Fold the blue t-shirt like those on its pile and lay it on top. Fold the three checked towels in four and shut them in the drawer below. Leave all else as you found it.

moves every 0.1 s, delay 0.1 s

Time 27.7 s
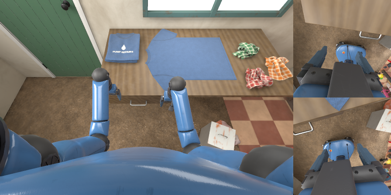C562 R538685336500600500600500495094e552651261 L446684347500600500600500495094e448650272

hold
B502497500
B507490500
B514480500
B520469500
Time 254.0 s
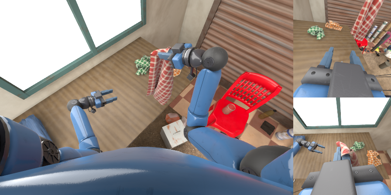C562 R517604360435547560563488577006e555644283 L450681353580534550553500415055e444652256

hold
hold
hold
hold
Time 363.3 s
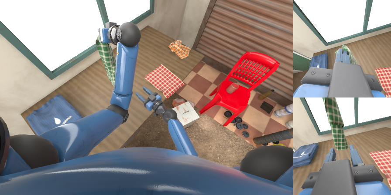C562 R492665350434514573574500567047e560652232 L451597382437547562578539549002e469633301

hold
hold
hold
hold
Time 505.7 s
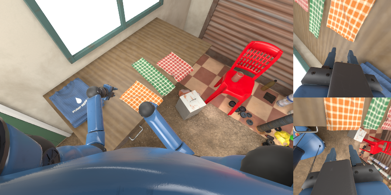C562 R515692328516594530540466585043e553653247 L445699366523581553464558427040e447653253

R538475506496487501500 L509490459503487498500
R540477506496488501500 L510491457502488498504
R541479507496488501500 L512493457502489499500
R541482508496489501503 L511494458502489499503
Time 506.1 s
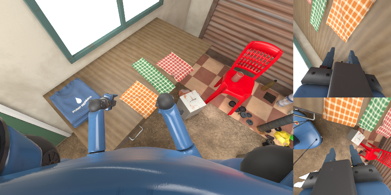C562 R532682331508596527523472593047e555653245 L449694347514579560480561424047e450651230

R540484509497490501500 L510496460502490499500
R538486509497491501500 L510498462502491499500
R534488508497492500500 L510499465501492499500
R529490506498493500500 L508499471501494499500
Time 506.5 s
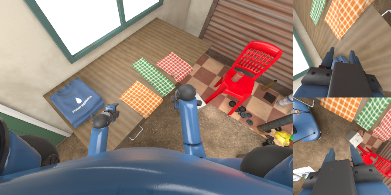C562 R550675334502597523509477597050e555653250 L454693330505577563492564423050e444644211

R517495504 L504499484501496499500
L501500495500499499503
R500500500 L500500500500500500500
hold
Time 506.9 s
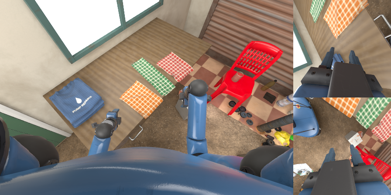C562 R556673336500598521505479598050e556652252 L455692324503576564496564424050e442642207

hold
hold
hold
B500498501
B500494506
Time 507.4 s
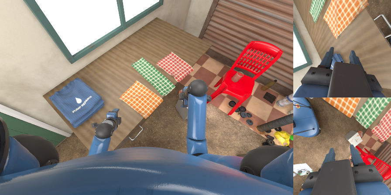C562 R556673335501598521505479598050e556652252 L455692324503576565496565424053e442642207

L501500500 B499489512
B498483519
B498477525
B498472532
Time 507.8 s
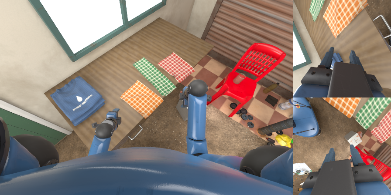C562 R556673335501598521505479598050e558652252 L456693324503576564496564424053e444642206

B498467537
B497462542
R501500501 B497458546
B497455551
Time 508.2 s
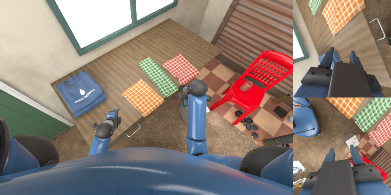C562 R556673335501598521505479598050e558652253 L456692324503576564496565424053e445642206

B497452554
B497449557
B497447559
B497446561
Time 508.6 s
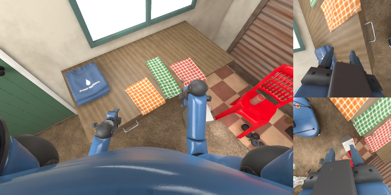C562 R556673336501598521505479598050e558652253 L455692324503576565496565424053e445642206

B497445562
B498445562
B498446561
B497447559
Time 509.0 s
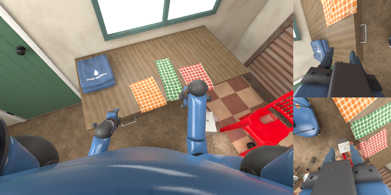C562 R556673336501598522505478598050e558652253 L455692324503576565496565424053e445642206

B496449557
B497451555
B497455551
B497458547
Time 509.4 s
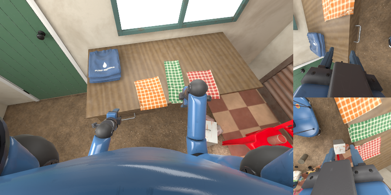C562 R556673336501598521505478598050e557652253 L455692324503576565496565424053e444642206

B497462543
B498466538
B498472532
B498477526
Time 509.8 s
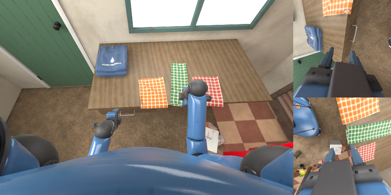C562 R556673336501598521505479598050e556652253 L455692324503576565496565424053e442642206

B498482520
B499488514
B499494507
hold
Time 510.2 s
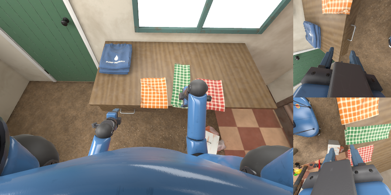C562 R556673336501598521505479598050e555652252 L455692324503576565496565424053e441642207

hold
hold
hold
hold
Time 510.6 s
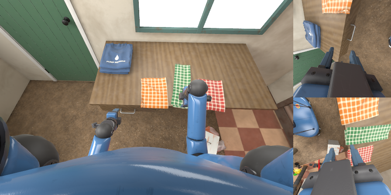C562 R556673335501598521505479598050e556652252 L456692324503576564496565424053e442642207

hold
R501501500 L501501500
R500505500e500505500 L500505500e500505500
R499510500e500511500 L499510500e500511500
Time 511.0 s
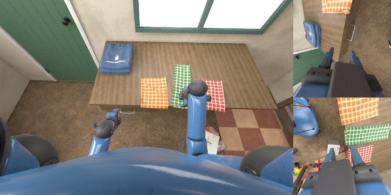C562 R556673336501598521505479598050e555653252 L455693324503576565496565424053e441643207

R499515500e500517501 L499515500e500517500
R500520500e500520500 L500520500e500520500
R500524500e500521498 L500524500e500521500
R500525500e500520498 L500525500e500520500
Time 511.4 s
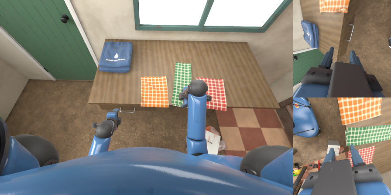C562 R556674335501598521505479598050e556654251 L455693324503576564496565424053e441643207

R500522500e500520499 L500522500e500520500
R500519500e500520500 L500520500e500520500
R500519500e500520500 L500519500e500520500
R500520500e500520499 L500520500e500520500
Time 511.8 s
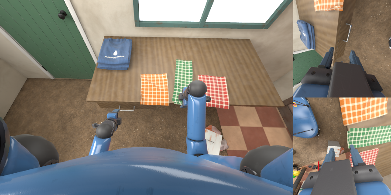C562 R556675336501598521505479598050e556654251 L455694324503576565496565424053e441643207

R500520499e500520500 L500519500e500520500
R500520500e500520500 L500520500e500520500
R500519500e500520501 L500519499e500520500
R500519500e500520500 L500519500e500520500
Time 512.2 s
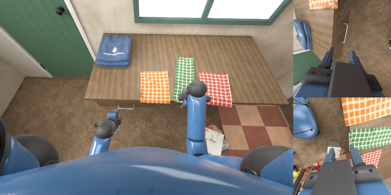C562 R556675336501598521505479598050e556654251 L455694324503576564496565424053e441643207

R500519500e500520500 L500520500e500520500
R500520500e500520500 L500520500e500520500
R500520500e500520500 L500519500e500520500
R500520500e500520500 L500519500e500520500
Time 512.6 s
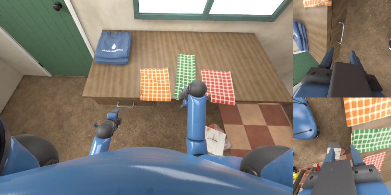C562 R556675336501598521505479598050e556654251 L455694324503576565496565424053e441643207

R500519500e500520500 L500520500e500520500
R500519500e500520500 L500520500e500520500
R500518500e500520500 L500519500e500520500
R500517500e500520501 L500517500e500520500
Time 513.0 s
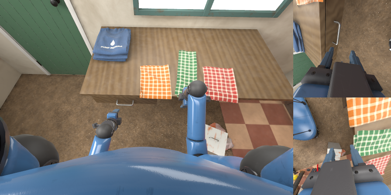C562 R556675336501598521505479598050e556654251 L455694324503576565496565424053e441643207

R500513500e500520503 L500513500e500520499
R500508500e500514502 L500508499e500513499
R500503500
hold
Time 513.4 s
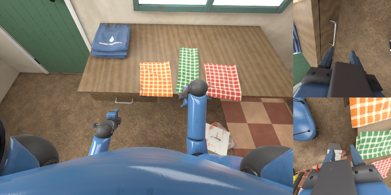C562 R556673335501598522505478598050e556652252 L455692324503576565496565424053e441642207

L500501500
hold
hold
L503501508499500500495
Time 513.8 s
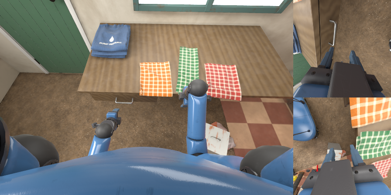C562 R556673336501598521505479598050e556652252 L455692324503576564496565424053e441642207

L506502517498500500490
L508504523497500500500
L509507524497499500484
L509508525497499500500
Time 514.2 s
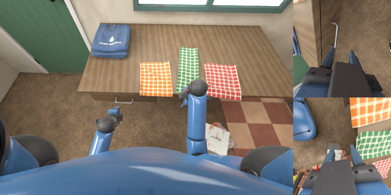C562 R556673336501598521505479598050e556652252 L458694331503578562496562422037e442647218

L507510526496500500495
L505512524497500500500
L504513522497500500500
L502514519
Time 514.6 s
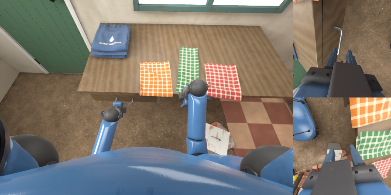C562 R556673336501598521505479598050e556652252 L461699342502581558497558419032e444651231

L501515516
L500515512
L500513508
L500508504
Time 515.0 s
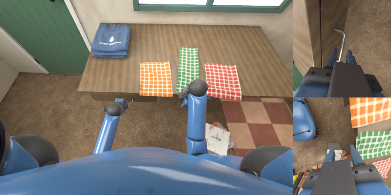C562 R556673336501598521505479598050e556652252 L461705349502582557497557418032e446652237

hold
hold
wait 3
L499499499
hold
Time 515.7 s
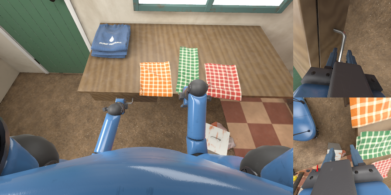C562 R556673336501598521505479598050e556652252 L461707349502582557497557418032e446652237

hold
hold
L500503503500500500497
L500507505
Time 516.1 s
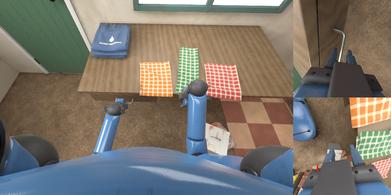C562 R556673336501598521505479598050e556652252 L461707350502582557497557418032e446652238

L500508507
L500509508
L501508508
L501507506
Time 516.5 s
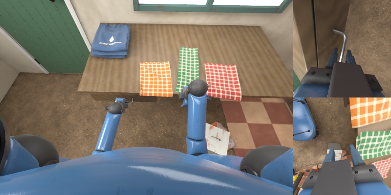C562 R556673336501598521505479598050e556652252 L461711353502582557497557418029e447652241

L500504503
hold
hold
L500500499500500500471
hold
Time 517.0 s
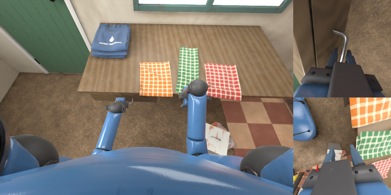C562 R556673336501598521505479598050e556652252 L461712354502582557497557418029e447652242

hold
hold
hold
hold
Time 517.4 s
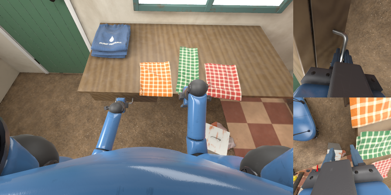C562 R556673336501598521505479598050e556652252 L461712354502582557497557418012e447652242

hold
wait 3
L500500494
L500500488
L500500481
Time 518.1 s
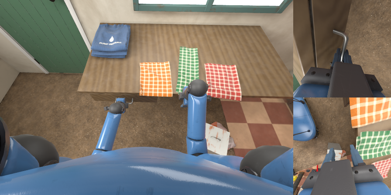C562 R556673335501598521505479598050e556652251 L461712352502582557498558418012e446652240

L500500476
L499500474
L499500474
L499500474
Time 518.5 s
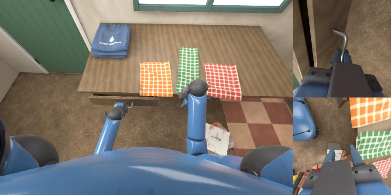C562 R556673336501598521505479598050e556652252 L461712342502582558498558418012e444651231

R500500500 L499500473
L499500472
L499500470
L499500470
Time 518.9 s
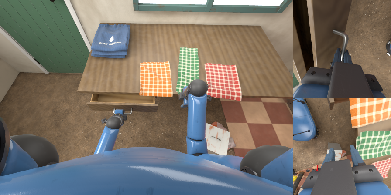C562 R556673335501598521505479598050e556652252 L460712330502582558498558418012e441648220

L499500470
L499500471
L499500472
L499500474
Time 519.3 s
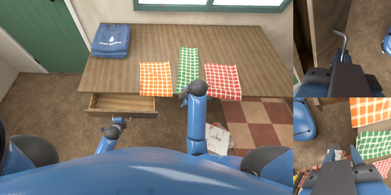C562 R556673335501598521505479598050e555652252 L460712318502582558498558418012e436643210

L499500475
L499500477
L499500479
L499500482
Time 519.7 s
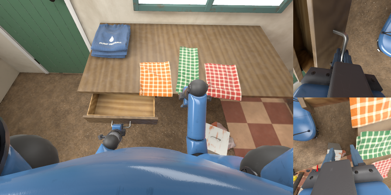C562 R556673335501598521505479598050e555652252 L459712308502582558498558418012e429639204

L500500485
L500500491
hold
hold
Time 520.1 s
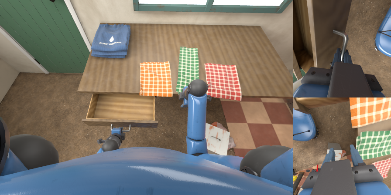C562 R556673336501598521505479598050e556652252 L459712304502582557498557418012e425637203

L500500496
L499500492498501501500
L499500489497501501500
L499500487497500501500
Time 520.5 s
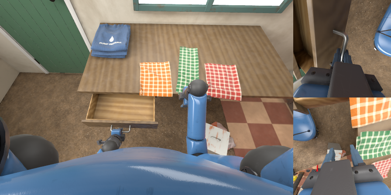C562 R556673335501598521505479598050e556652252 L459712301502583556498556417012e423636202

L499500486497500501500
L499500485496501501500
L499500485496501501500
L499500484496501501500
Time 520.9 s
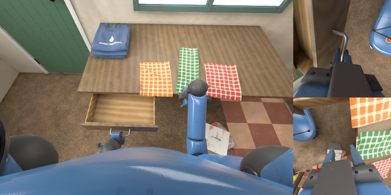C562 R556673335501598521505479598050e556652252 L459712295502585552498552415012e418633201

L499500485496501501500
L499500487496501501500
L499500489497500501500
L499500491497500501500
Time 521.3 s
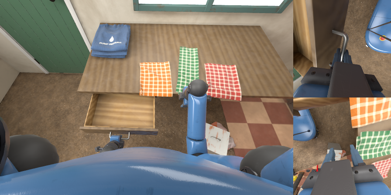C562 R556673335501598521505479598050e555652252 L459712290502588548498548413012e412631203

L499500495
hold
hold
L499500496499501501500
L499500493498501501500
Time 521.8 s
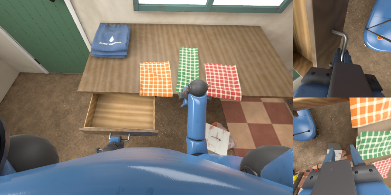C562 R556673335501598521505479598050e555652252 L459712289502588547498547412012e410631203

L499500491497501501500
L499500490497501501500
L499500489496500501500
L499500488496500501500
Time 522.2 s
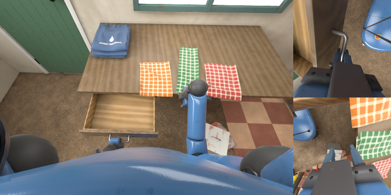C562 R556673335501598521505479598050e555652252 L459712285502590544497544410012e406630205

L499500488496501501500
L499500488496501501500
L499500488496501501500
L499500489496501501500
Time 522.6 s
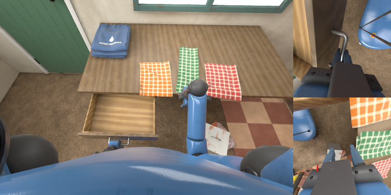C562 R556673335501598521505479598050e556652252 L459712281502592540497540408012e401628209

L499500491
L499500492498501501500
L499500495498501501500
hold
